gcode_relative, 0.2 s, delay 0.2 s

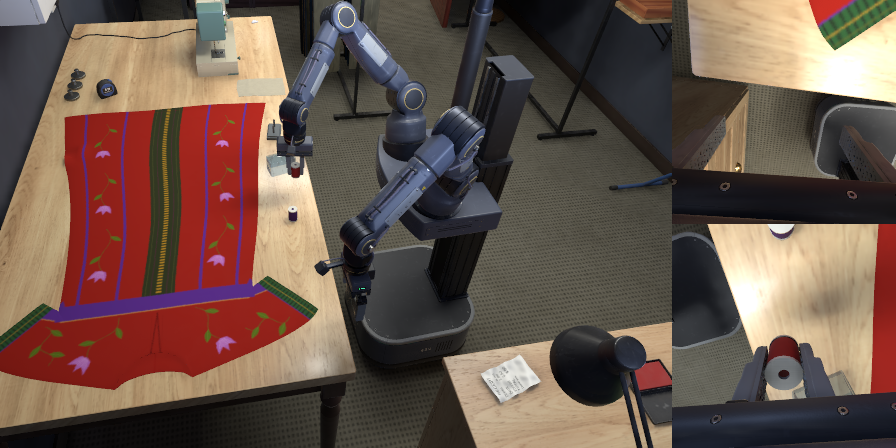R 460 -84 902, 0 1 -100, 98 -20 -1, 29. L 415 464 924, 0 0 -100, 0 -100 0, 110. Base. Camera 683 1212 1980, -19 -68 -71, -97 24 4

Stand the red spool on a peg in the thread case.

T1 G91 G1 X1.2 Y-48.3 Z-2.5 A0.0 B0.0 C0.0 S0.0
